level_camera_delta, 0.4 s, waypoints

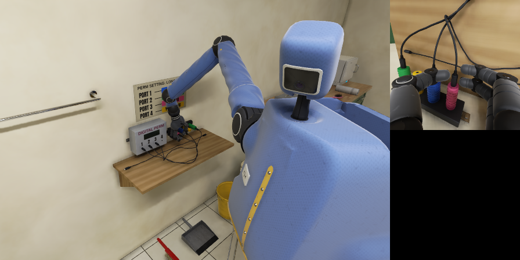R -66 816 1497, 21 94 28, -64 35 -68, 19, tips 0 -22 159, 15 20 160, -15 20 160. Base. Camera 1778, 2 45 89, 100 -3 0

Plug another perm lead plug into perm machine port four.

R500487493500500500501t500499500i500502500m500500500 B500500500
